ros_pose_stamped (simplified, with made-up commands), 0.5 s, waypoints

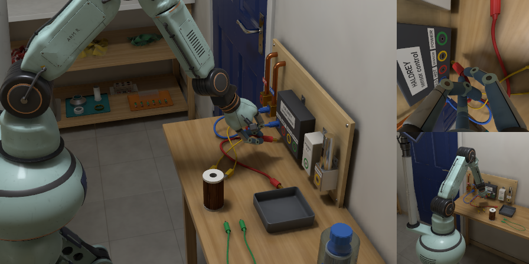R 571 -99 91, 60 -1 -80, -71 47 -53, 16, tips 0 26 111, 11 4 148, -10 4 149. Base. Camera -28 -1247 920, 28 80 -53, 93 -35 -3
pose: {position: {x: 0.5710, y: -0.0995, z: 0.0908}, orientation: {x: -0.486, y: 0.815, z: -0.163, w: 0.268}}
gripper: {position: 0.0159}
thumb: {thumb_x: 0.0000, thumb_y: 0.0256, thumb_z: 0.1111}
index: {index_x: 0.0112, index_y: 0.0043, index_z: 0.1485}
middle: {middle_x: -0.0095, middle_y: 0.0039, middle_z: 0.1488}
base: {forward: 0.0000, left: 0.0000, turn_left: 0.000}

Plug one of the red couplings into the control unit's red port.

pose: {position: {x: 0.5922, y: -0.0693, z: 0.0799}, orientation: {x: -0.546, y: 0.738, z: -0.206, w: 0.340}}
gripper: {position: 0.0009}
thumb: {thumb_x: 0.0000, thumb_y: 0.0255, thumb_z: 0.1103}
index: {index_x: 0.0008, index_y: 0.0029, index_z: 0.1438}
middle: {middle_x: -0.0003, middle_y: 0.0025, middle_z: 0.1452}
